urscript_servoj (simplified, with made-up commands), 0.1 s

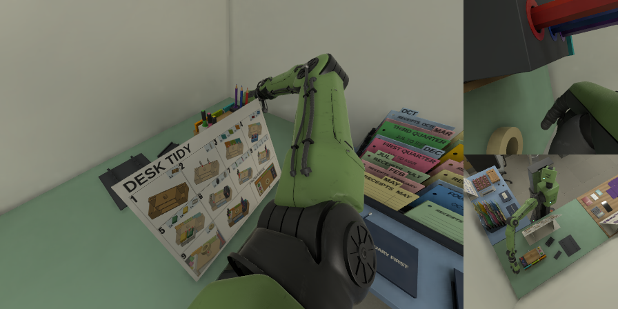R joints -49 115 58 12 76, 533 -713 60, 19 -61 -77, 95 31 0, 45, tips 15 6 124, 15 88 125, 6 44 74, -10 40 66. Torso joints 507. Base. Head -49 46. Camera 103 -61 484, 46 -52 -72, -75 -66 0
servoj([-0.8477, 2.0005, 1.0170, 0.2151, 1.3260])
rq_move(136)
set_thumb([0.015, 0.006, 0.124])
set_index([0.015, 0.088, 0.125])
set_middle([0.006, 0.044, 0.074])
set_ring([-0.010, 0.040, 0.066])
set_torso([0.507])
set_base([0.000, 0.000, 0.0000])
set_head([-0.8510, 0.8005])

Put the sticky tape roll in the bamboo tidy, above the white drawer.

servoj([-0.8490, 2.0008, 1.0210, 0.2119, 1.3267])
rq_move(135)
set_ring([-0.010, 0.040, 0.067])
set_torso([0.505])
set_base([0.000, 0.000, -0.0003])
